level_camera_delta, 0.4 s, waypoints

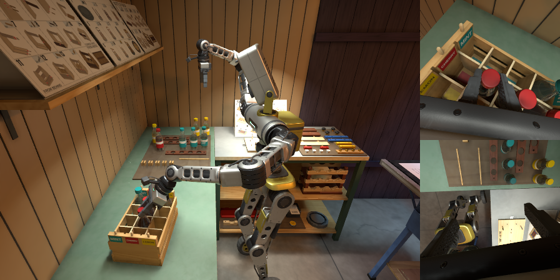R -39 318 1379, 0 100 0, -18 0 98, 110. L -268 654 681, -66 73 -17, -25 0 97, 28. Base. Camera 826, 0 45 89, 100 0 0

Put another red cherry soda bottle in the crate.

R500500500 L501500500500501499515 B500500500
